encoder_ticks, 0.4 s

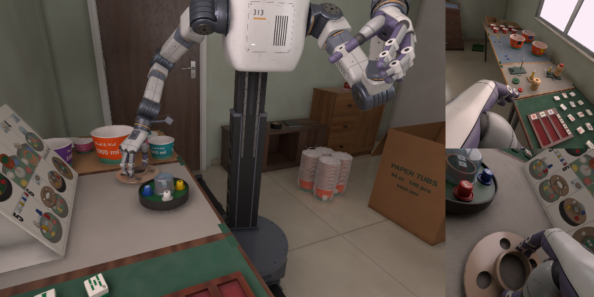R joints -59 29 21 116 8 -33 46, 205 -471 784, 0 0 -100, 86 -50 1, 62, tips 17 12 125, 23 90 128, 6 87 126, -9 40 59, -21 40 54. L joints 46 13 -25 105 35 -83 69, 625 17 1184, 11 -73 -67, -98 -19 5, 96, tips 15 12 123, 21 -106 124, 4 -106 125, -13 -107 122, -28 -104 102. Torso joints 800. Base. Camera 1078 -285 1200, -92 13 -36, 13 99 3
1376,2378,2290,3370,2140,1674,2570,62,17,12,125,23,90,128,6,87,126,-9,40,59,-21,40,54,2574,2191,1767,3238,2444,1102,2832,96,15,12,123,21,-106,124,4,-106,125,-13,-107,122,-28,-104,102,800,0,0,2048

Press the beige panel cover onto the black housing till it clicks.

1341,2385,2362,3497,2207,1565,2542,47,16,40,119,23,85,129,6,63,121,-10,42,57,-21,42,51,2573,2192,1767,3238,2444,1103,2831,96,15,12,123,21,-106,124,4,-106,125,-13,-107,122,-28,-104,102,800,0,0,2048
